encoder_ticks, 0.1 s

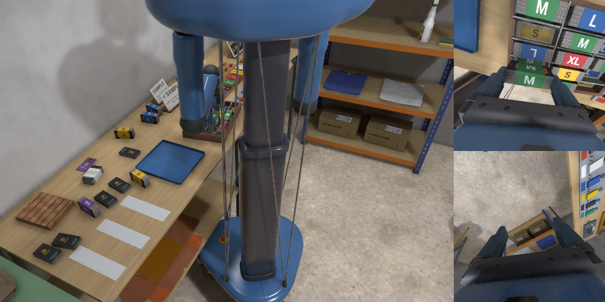R joints 20 -6 136 0 -111 33, 396 -331 252, 30 -11 -95, 78 60 18, 94. L joints -19 -15 120 0 -104 -96, 323 133 115, 0 0 -100, 91 -41 0, 89. Torso joints 790. Base. Camera -1069 241 1040, 77 -9 -63, -14 -99 -3
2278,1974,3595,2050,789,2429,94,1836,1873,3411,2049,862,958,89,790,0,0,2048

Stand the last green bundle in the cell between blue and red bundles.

2278,1974,3595,2050,789,2429,94,1836,1869,3385,2049,891,959,81,790,0,0,2048
